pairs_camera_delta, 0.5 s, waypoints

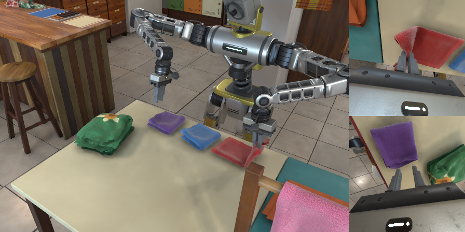R -73 -77 1356, -14 92 36, -51 24 -82, 30. L 317 111 1144, 6 85 52, -78 -29 56, 7. Base. Camera 1659, 1 -83 -56

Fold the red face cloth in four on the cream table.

R: position x=+0 y=+0 z=+0 | L: position x=-31 y=-20 z=+16 rotation rx=-4.4 ry=+3.1 rz=-4.2 grip=-3 | base forward=+0 left=+0 turn_left=+0.0
